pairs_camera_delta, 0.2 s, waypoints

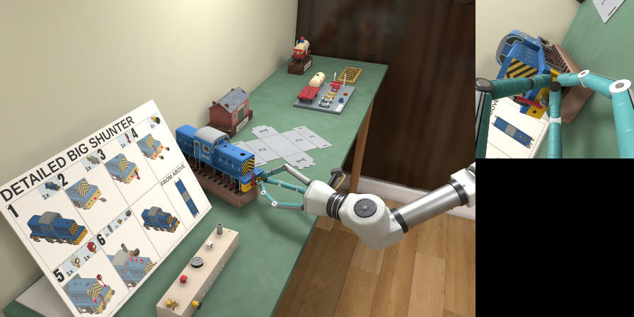R 70 55 1087, -72 -24 66, 9 90 43, 5, tips 0 -9 198, 8 5 199, -7 5 199. Base. Camera 676, 1 -86 -51

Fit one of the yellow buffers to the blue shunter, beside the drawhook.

position x=-3 y=-2 z=+2 rotation rx=+0.0 ry=+0.0 rz=+0.1 grip=+3 thumb thumb_x=+0 thumb_y=+13 thumb_z=-5 index index_x=-18 index_y=-11 index_z=-8 middle middle_x=+18 middle_y=-12 middle_z=-9 | base forward=+0 left=+0 turn_left=+0.0
